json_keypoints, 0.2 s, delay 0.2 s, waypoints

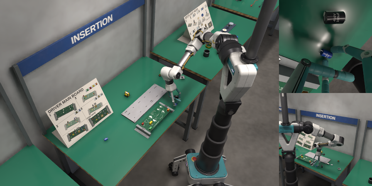R 250 -311 14, -26 17 -95, -78 55 31, 49, tips 0 53 154, 17 10 200, -17 9 200. Base. Camera 578 1031 1513, -3 -70 -71, -100 4 0
{"arm": {"points": [280.6, -332.4, 127.9, 276.8, -330.3, 3.1, 223.2, -292.5, 24.4], "thumb": [0.0, 53.3, 154.3], "index": [17.2, 9.8, 199.9], "middle": [-17.2, 9.3, 199.7]}, "base": [0.0, 0.0, 0.000]}

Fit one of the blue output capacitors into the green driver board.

{"arm": {"points": [241.8, -306.6, 138.4, 275.6, -330.7, 20.7, 220.0, -291.4, 16.5], "thumb": [0.0, 53.3, 154.2], "index": [17.3, 9.9, 199.8], "middle": [-17.0, 9.4, 199.6]}, "base": [-0.2, 0.6, 0.000]}
